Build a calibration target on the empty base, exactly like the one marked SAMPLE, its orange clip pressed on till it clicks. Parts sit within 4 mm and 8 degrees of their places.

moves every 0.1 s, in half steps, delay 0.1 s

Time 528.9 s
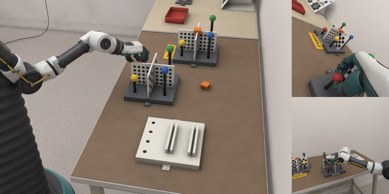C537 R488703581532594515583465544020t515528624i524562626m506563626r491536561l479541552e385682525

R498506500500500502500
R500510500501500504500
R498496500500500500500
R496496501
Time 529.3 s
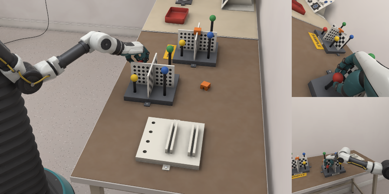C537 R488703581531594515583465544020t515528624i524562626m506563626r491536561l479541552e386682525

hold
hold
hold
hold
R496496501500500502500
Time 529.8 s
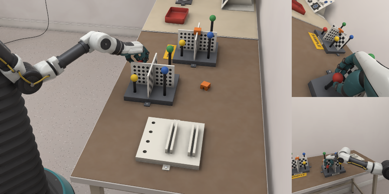C537 R488703581532594515583465544020t515528624i524562626m506563626r491536561l479541552e385682525

R496494501
R498492500
hold
R500490500502500500500
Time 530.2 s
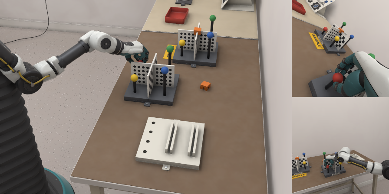C537 R488702581531594515583466544020t515528624i524562626m506563626r491536561l479541552e386682525

R500490500502500502500
hold
R500494500
hold
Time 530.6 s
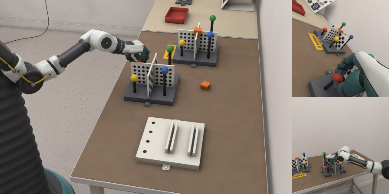C537 R489702581530594516583466544020t515528624i524562626m506563626r491536561l479541552e386682525

hold
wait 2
R498500500
R500502500
R500502500
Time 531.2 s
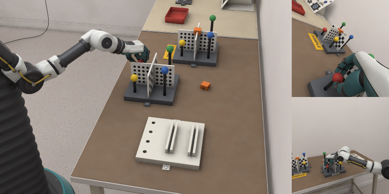C537 R489702581530594516583466544020t515528624i524562626m506563626r491536561l479541552e387682525

R498500500
R496502501
R496504501
R496504501
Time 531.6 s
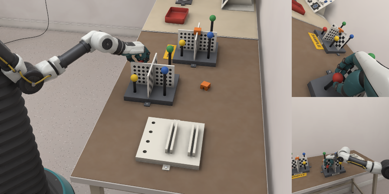C537 R489704581530594516583466544020t515528624i524562626m506563626r491536561l479541552e386682525

R496506501
R496508501500500498500
R496508501
R496508501
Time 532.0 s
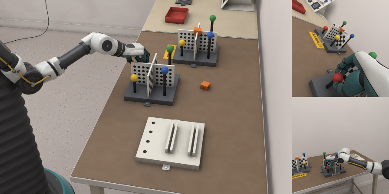C537 R489705581530594516583466544020t515528624i524562626m506563626r491536561l479541552e386682525

R496508501
R498506500
R498502500
hold
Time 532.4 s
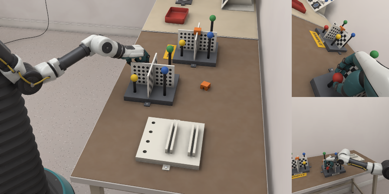C537 R489707581531594516583466544020t515528624i524562626m506563626r491536561l479541552e386682524

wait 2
Rt502516496i499493498m500492497
Rt500505499i500497499m500497499
R498496500t500499500i500501500m500501500
Rt500497500i500503500m500503500
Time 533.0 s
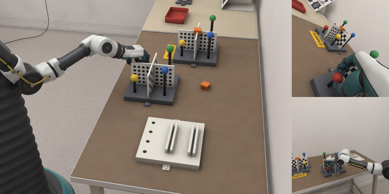C537 R489707581531594516583466544021t515527625i525563626m507564626r491536561l479541552e386682524

R498492500t500495500i500505500m500505500
R498486500t500485499i499515499m500516499r500501501l500499503
R498468500t500489499i499515499m500514499r499503504
R498450500t501494500i499510500m500509500
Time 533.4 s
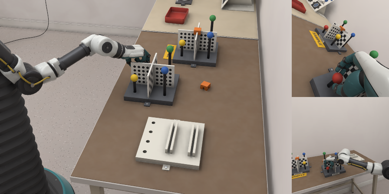C537 R489706581530594516583466544040t514518624i524572625m507574626r491536562l479540553e386682524

R497426494m500501500r500502502l500500502
R500408484r500501501
R503402463t500501500r500501501l500500502
R505408445
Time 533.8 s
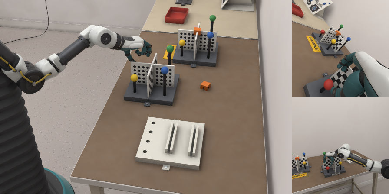C537 R489689578531594516583465543048t515515624i524579626m507578625r490539565l479540556e389681524

R506424425500500500500r500501501l500500502
R508436412
R509458406l500500502
R508474412
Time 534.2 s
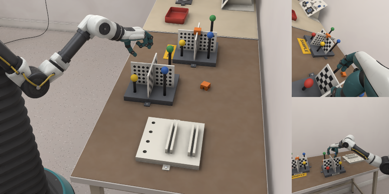C537 R491678564531594516583465543048t515515624i524579626m507578625r490540566l478540558e397680509

R505492433
R502502457l501499501
R499504480
hold
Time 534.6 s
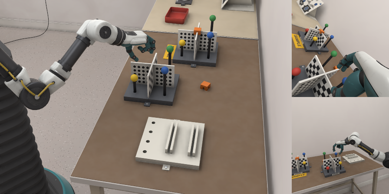C537 R493677551531594516583465544048t515515624i524579626m507578625r490540566l479539560e399679494

hold
hold
hold
hold
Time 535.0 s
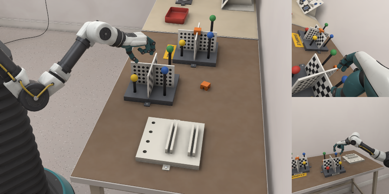C537 R493677551531594516583465543048t515515624i524579626m507578625r490540566l479539560e399679494

hold
B505498500
B514494500
B524489500
B532484500
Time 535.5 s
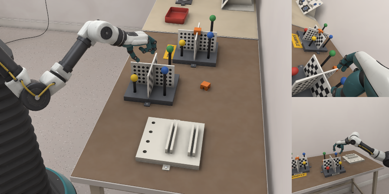C537 R499677553531594516583465543048t515515624i524579626m507578625r490540566l479539560e405679496

B539481500
B544479500
B547478500
B546478501
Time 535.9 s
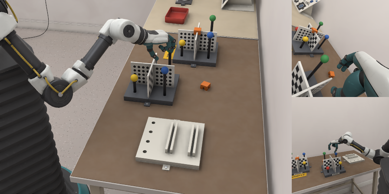C537 R517677557531594516583465543048t515515624i524579626m507578625r490540566l479539560e424679500

B545479501
B540481500
B534484500
B525488500
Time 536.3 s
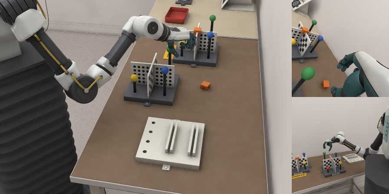C537 R537678562530594516583466544048t515515624i524579626m507578625r490540566l479539560e442679504

B515493500
hold
hold
hold
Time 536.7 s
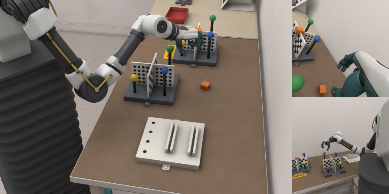C537 R539677562531594516583465544048t515515624i524579626m507578625r490540566l479539560e446679505

hold
hold
hold
hold
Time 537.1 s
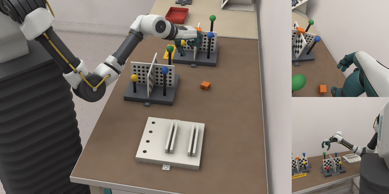C537 R539677562530594516583466544048t515515624i524579626m507578625r490540566l479539560e446679505

hold
hold
R504512499496494503500
R516532500495488507500
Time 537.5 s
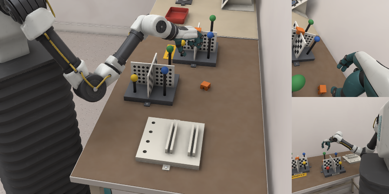C537 R539678562530594516583466545048t515515624i524579626m507578625r490540566l479539560e446679505

R530558500489480512500
R541574503486474516500
R545584502484468518500
R545578504484468518500
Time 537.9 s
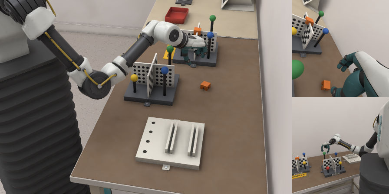C537 R546692562518598512577479560048t515515624i524579626m507578625r490540566l479539560e453675506

R545574504484468516500
R541568507484468516500
R535558505486470516500
R527546504488476514500
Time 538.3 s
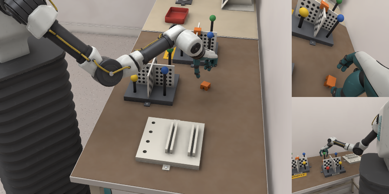C537 R556708563503600503562496578048t515515624i524579626m507578625r490540566l479539560e463666516

R515536504493484507500
R504528501496492503500
R498518500
R498510498
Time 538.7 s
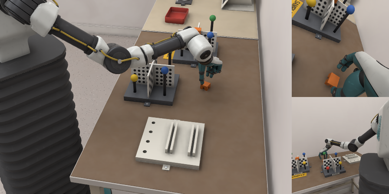C537 R557714563500600500558500582048t515515624i524579626m507578625r490540566l479539560e468661522

hold
hold
hold
R496508503t500505500i500494500m500495500
R496520503
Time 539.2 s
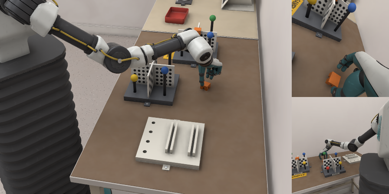C537 R557715563500600500558500582048t515515624i524579626m507578625r490540566l479539560e468661522

R494524501i500494500m500495500
R496518501t500504500i500494500m500495500
Rt500504500i500494500m500495500
Ri500494500m500495500
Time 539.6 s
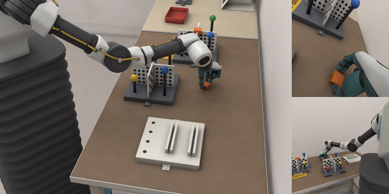C537 R557720563500600500558500582033t515522624i524569626m507571625r490540566l479539560e468660523

R496496501t500504500i500494500m500495500
Rt500499500i500498500m500495500
Rm500494500
Rt501510498i499494498m500496498r500500499l500500499
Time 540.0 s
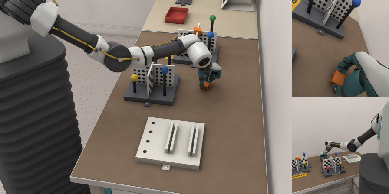C537 R557720563500600500558500582030t515521625i524566626m507566626r490540566l479539560e468660523

Rt502522495i499489497m499494497r500500497l500500497
Rt502529491i498487496m499491495
Rt502527492i498487496m499490496r500500497l501500497
Rt502527492i498486496m500488496r500500497l501501497
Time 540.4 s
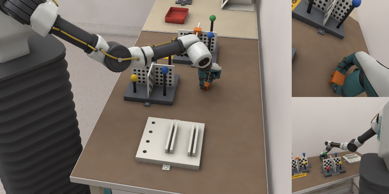C537 R557720563500600500558500582026t515524624i524565626m506566625r490540564l479539557e468660523

Rt503526492m500488495r500500497
Rr500500497l500500498
R498492500r500500497l500500498
R498488500
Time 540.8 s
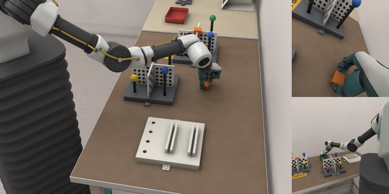C537 R557720563500600500558500582026t515524624i524565626m507566625r491540560l479540554e468660523

R498476500
R496468499r500501498l500501498
R496458499
R496456501
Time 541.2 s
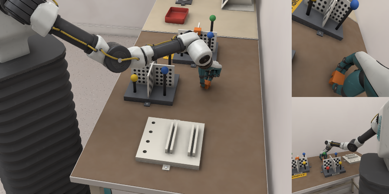C537 R557716563500600500558500582026t515524624i524565626m507566625r491540558l479540552e468661522

R498462500r499501499l500501499
R496474501
hold
Rr500502499
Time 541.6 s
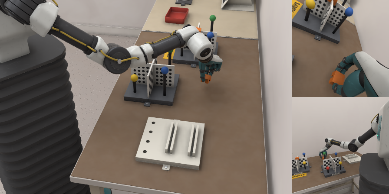C537 R557710563500600500558500582026t515524624i524565626m507566625r490541557l478542551e468661521

hold
hold
R489480493
R478464487500498500500
R461442479500492500500
